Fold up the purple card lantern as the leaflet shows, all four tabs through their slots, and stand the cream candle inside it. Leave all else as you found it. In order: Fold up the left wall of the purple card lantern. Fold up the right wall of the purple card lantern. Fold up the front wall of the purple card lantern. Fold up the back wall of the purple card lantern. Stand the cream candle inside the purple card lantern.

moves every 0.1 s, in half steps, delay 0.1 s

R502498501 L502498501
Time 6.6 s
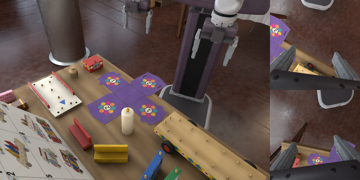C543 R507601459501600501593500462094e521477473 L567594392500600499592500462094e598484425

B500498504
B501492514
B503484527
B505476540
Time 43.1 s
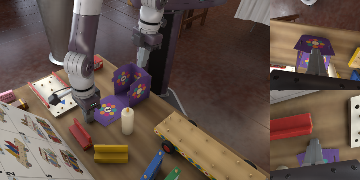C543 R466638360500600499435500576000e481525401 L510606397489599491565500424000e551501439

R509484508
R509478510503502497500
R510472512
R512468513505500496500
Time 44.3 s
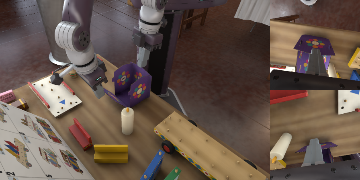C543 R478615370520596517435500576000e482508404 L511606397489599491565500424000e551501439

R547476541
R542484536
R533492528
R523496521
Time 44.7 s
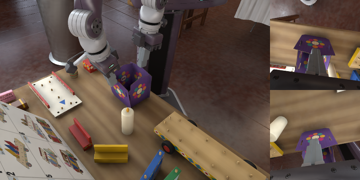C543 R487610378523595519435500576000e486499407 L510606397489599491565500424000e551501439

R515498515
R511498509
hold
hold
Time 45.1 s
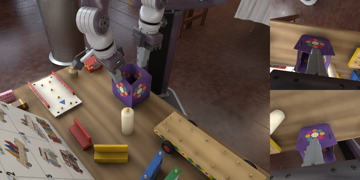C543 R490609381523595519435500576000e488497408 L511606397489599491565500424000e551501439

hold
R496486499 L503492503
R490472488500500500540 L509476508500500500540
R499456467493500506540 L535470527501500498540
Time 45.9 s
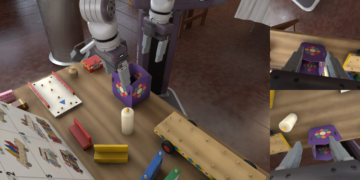C543 R492599370515598513435500576070e494492409 L522599406492599493565500424073e557490444

R535514417484500517500 L585474565506500492500
R527524436485500515500 L585474565506500492500
R519526457488500510500 L586474567506500492500
R509516481491500507500 L575478560506500492500
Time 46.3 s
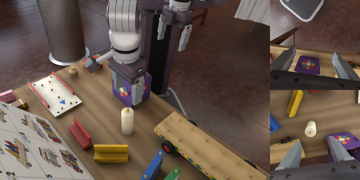C543 R499601353503600504434499576070e502498404 L540594419496600496565500424094e566478451

R503506495 L561482547507500494500
L537490527
L513496511
hold
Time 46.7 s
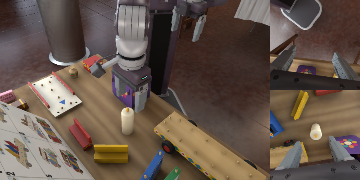C543 R500604351500600500434500575070e503500402 L552590429499600500565501424094e572472455

L501498502499500498500
hold
hold
hold
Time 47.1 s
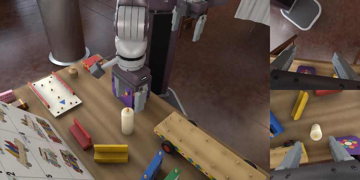C543 R500604350500600500434500575070e503500402 L552590429500600500565500424094e572472456

hold
R499524502
R497550503
R497562503
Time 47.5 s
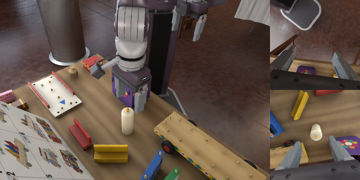C543 R500606351500600500434500575070e503501402 L553590429500600500565500424094e572472456

R497558503
R497546505
R499532502
R501514502
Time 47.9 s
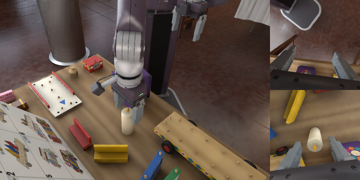C543 R499618351500600500434500576070e502511399 L552590428500600500565500424094e572472456

R501502502
hold
R501498502500500500461
hold
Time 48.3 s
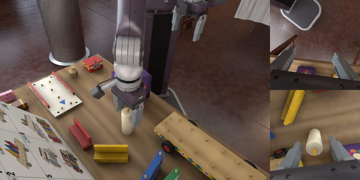C543 R499621351500600500434500576070e502512398 L553590429500600500565500424094e572472456

hold
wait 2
R502498501500500500493
hold
R502498501500500500504
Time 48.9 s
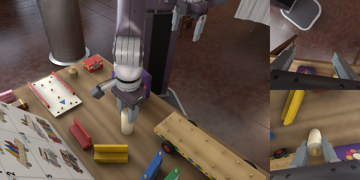C543 R499621351500600501434500576036e502513398 L553590429500600500565500424094e572472456

hold
hold
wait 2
R501464504
R501430504
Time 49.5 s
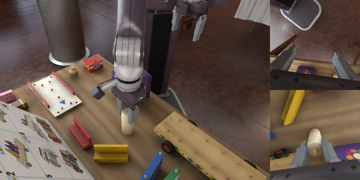C543 R499620351500600501434499576037e502513398 L553590429500600500565500424094e572472456

R502404506
R503396510500500500500
R502392514
R502396522
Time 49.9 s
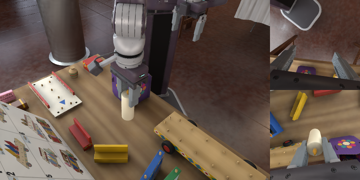C543 R499601352500600499434500576037e503499403 L553590429500600500565500424094e572472456

R506414548
R509436576
R511464595
R509488605
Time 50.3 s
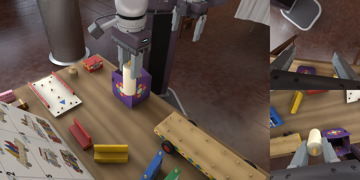C543 R500585363500600499434501576037e503483414 L553590429500600500565500424094e572472456

R510500607
R511502603
R510502587
R507500567
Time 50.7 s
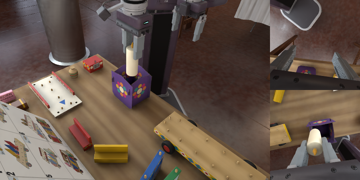C543 R502585385500600499434501576037e504473427 L553590429500600500565500424094e572472455

R504498536
R502498514
hold
hold
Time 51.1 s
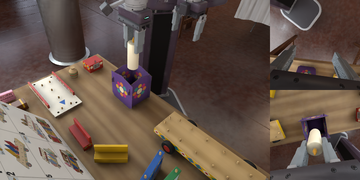C543 R502585391500600500434500575037e505471431 L553590429500600500565500424094e572472455

R500530500
R500564500
R500582500
R498584501
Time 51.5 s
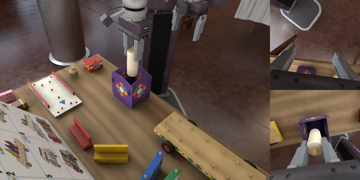C543 R502594391500600501434500576037e504475426 L553590429500600500565500424094e572472456

R498586501
R500582500
R501570502
R501554502
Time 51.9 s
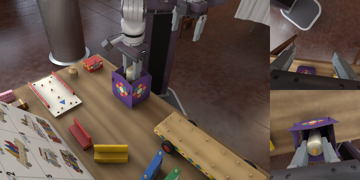C543 R502613391500600501434499576037e503488415 L552590429500600500565500424094e572472456

R501532502
R501518504
R501510504
R501508502
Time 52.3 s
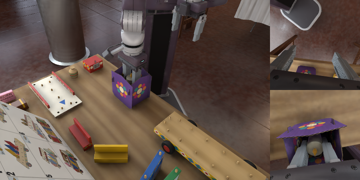C543 R501620391500600500434500576037e503495411 L553590429500600500565500424094e572472456

hold
hold
hold
R501504502500500500510
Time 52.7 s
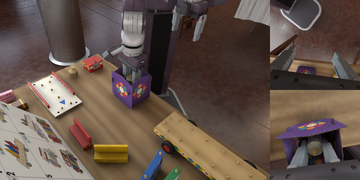C543 R501620391500600500435500576037e503496411 L553590429500600500565500424094e572472455

hold
hold
hold
R502484501
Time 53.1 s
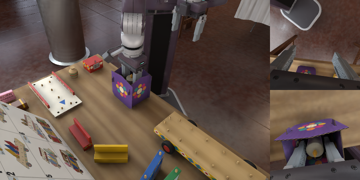C543 R501621391500600501435500576047e503497410 L552590428500600500565500424094e572472456

R502460501
R502432501
R501408504
R496402499500500500500
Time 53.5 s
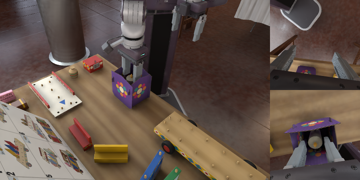C543 R501611391500600500435500576047e503490414 L553590429500600500565500424094e572472456

R485412490
R469428478
R450442462
R436450452502500499540
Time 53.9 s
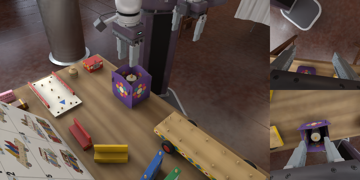C543 R495592386500600500434500576047e500477424 L553590429500600500565500424094e572472455

R431456449500500500540
R429458450501500502540
R431458449501500502511
R437460454
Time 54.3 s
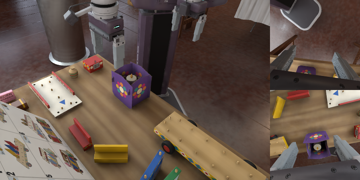C543 R482584375501600500434500576094e495477423 L552590429500600500565500424094e572472455

R447468461
R463478473
R485488490
hold
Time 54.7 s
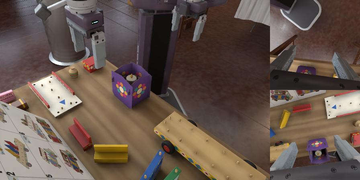C543 R472579368501600501434500576094e489479420 L552590429500600500565500424094e572472456

hold
hold
hold
hold
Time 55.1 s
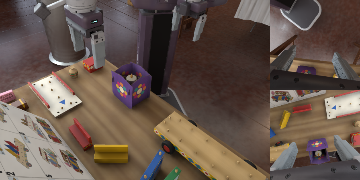C543 R472578368500600500435500576094e489479420 L553590429500600500565500424094e572472456

hold
hold
hold
hold
